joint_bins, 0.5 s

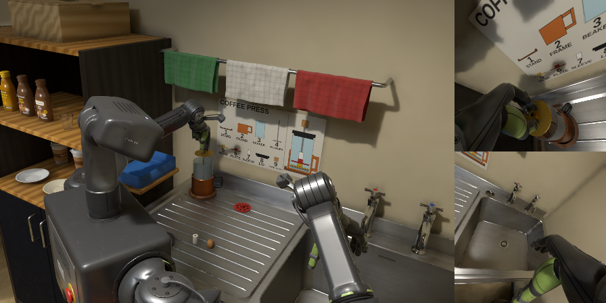R joints 88 59 -52 122 -105 102 -125, 438 -242 288, 0 0 -100, 100 0 0, 96, tips 15 -12 123, 21 106 124, 4 106 125, -13 107 122, -28 104 102. L joints 86 55 -63 56 50 -79 40, 607 560 206, 1 0 -100, -72 -69 0, 12, tips 16 -31 124, 24 -60 125, 6 -58 126, -10 -43 56, -22 -42 50. Torso joints 461. Base. Camera -173 -671 832, 54 74 -40, 82 -57 4

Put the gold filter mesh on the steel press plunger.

128 128 128 128 128 128 128 255 128 128 128 128 128 128 128 128 128 128 128 128 128 128 128 124 129 128 130 128 130 130 0 128 128 128 128 128 128 128 128 128 128 128 128 128 128 128 128 128 128 128
